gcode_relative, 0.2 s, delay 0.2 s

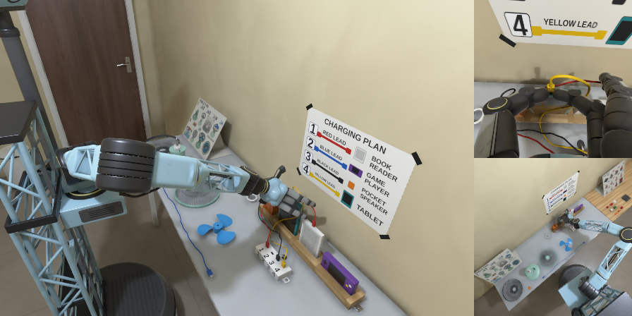R 806 -271 206, 83 6 -55, 8 -100 1, 5, tips 0 -19 159, 30 94 177, 0 9 161, -30 94 177. Base. Camera 206 -1011 940, 36 78 -52, 91 -41 2

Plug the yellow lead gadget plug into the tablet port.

G91 G1 X1.6 Y-0.4 Z0.0 A-0.4 B2.6 C0.0 S0.0
